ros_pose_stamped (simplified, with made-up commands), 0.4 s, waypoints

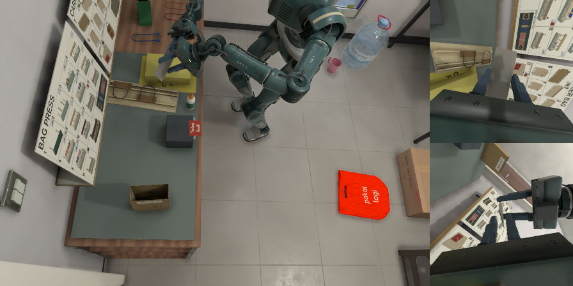R 617 123 290, 64 77 -6, -58 53 62, 19. L 656 181 292, 76 -24 -60, 51 -34 79, 44. Base. Camera 828 885 1259, -23 -34 -91, -94 32 12
right_pose: {position: {x: 0.6166, y: 0.1231, z: 0.2902}, orientation: {x: -0.074, y: 0.725, z: 0.478, w: 0.490}}
right_gripper: {position: 0.0190}
left_pose: {position: {x: 0.6564, y: 0.1812, z: 0.2918}, orientation: {x: 0.764, y: 0.465, z: 0.292, w: 0.338}}
left_gripper: {position: 0.0444}
base: {forward: 0.0000, left: 0.0000, turn_left: 0.000}

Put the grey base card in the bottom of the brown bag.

right_pose: {position: {x: 0.6229, y: 0.1298, z: 0.2909}, orientation: {x: -0.080, y: 0.729, z: 0.475, w: 0.486}}
left_pose: {position: {x: 0.6565, y: 0.1813, z: 0.2917}, orientation: {x: 0.764, y: 0.465, z: 0.292, w: 0.338}}
left_gripper: {position: 0.0417}
base: {forward: -0.0001, left: 0.0000, turn_left: 0.000}
